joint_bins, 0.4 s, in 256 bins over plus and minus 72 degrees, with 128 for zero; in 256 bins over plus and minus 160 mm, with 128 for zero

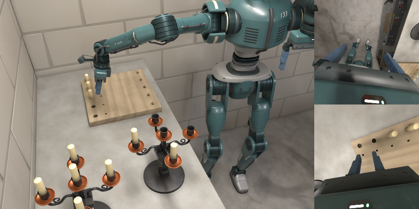R joints 112 41 104 88 81 53 -44, 133 -739 1016, 3 -24 -97, -99 -10 -1, 33. L joints 117 12 -89 85 -64 99 -105, 417 -4 1257, 0 0 -100, 0 -100 0, 110. Torso joints 492. Base. Camera 1214 -563 1780, -77 7 -63, 10 99 -2

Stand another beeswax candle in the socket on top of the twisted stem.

123 154 130 110 129 127 132 76 128 128 128 128 128 128 128 255 128 128 128 128
